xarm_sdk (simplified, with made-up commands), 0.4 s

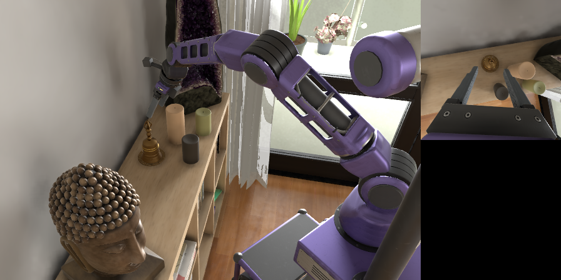R 707 175 898, 40 18 -90, 43 -90 1, 60. Camera -203 648 1609, 61 -47 -64, -60 -80 1
arm.set_servo_cartesian([707.3, 174.8, 898.3, 179.2, -26.1, 25.7])
arm.set_gripper_position(636)

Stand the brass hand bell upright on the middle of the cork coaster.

finish()
